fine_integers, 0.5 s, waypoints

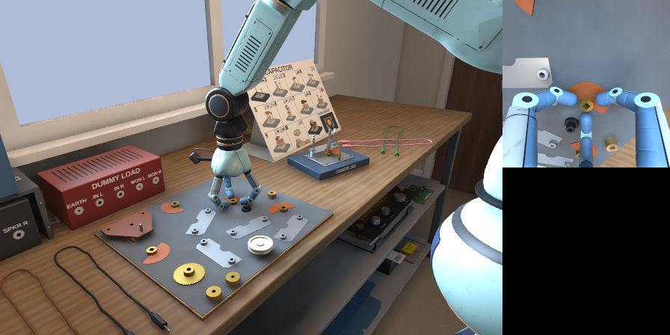R 500 142 809, 0 0 -100, 2 -100 0, 32, tips 0 -24 132, 20 12 132, -21 12 132. Base. Camera -57 641 1234, 64 -65 -40, -72 -69 -3
49989,14250,80939,31376,265,-2,3155,0,-2401,13242,2014,1188,13237,-2071,1200,13244,0,0,0

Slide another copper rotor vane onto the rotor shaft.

49922,14226,80804,31377,264,-6,2015,0,-1798,13235,1475,900,13215,-1526,874,13248,-13,-5,1
